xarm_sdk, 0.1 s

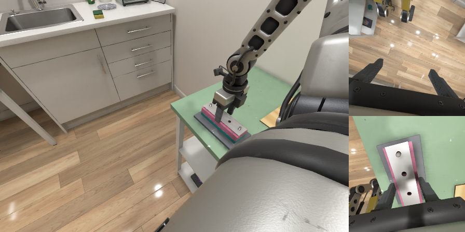R 256 -437 67, -3 0 -100, -10 -99 0, 55. L 352 197 362, 0 0 -100, 0 100 0, 110. Base. Head -42 49. Camera 98 -52 489, 49 -44 -75, -67 -74 0
right.set_servo_cartesian([256.0, -437.0, 67.0, 179.9, 1.6, -5.9])
right.set_gripper_position(427)
left.set_servo_cartesian([352.4, 197.2, 362.2, -179.9, 0.0, -179.9])
left.set_gripper_position(850)
base.move(0.0, 0.0, 0.0)
head.move(-41.9, 48.8)

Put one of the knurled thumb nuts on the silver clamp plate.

right.set_servo_cartesian([248.0, -445.9, 88.0, 179.9, 1.6, -6.9])
left.set_servo_cartesian([352.2, 197.2, 362.3, -179.9, 0.0, -179.9])
